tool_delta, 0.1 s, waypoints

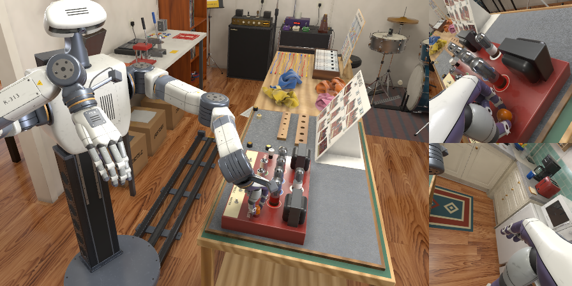R -226 452 650, 0 100 0, 70 0 -71, 96, tips 15 -12 123, 21 106 124, 4 106 125, -13 107 122, -28 104 102. L 139 698 792, 0 100 -3, -64 -2 -77, 6, tips 14 -31 124, 17 -60 126, 6 -44 68, -10 -40 61, -21 -40 55. Base. Camera 788, 1 51 86, 100 -2 0

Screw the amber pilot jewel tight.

R501499500500500500500 L501499500499500555494t503482494i502519493m500500498r500500498l500500498 B500501500
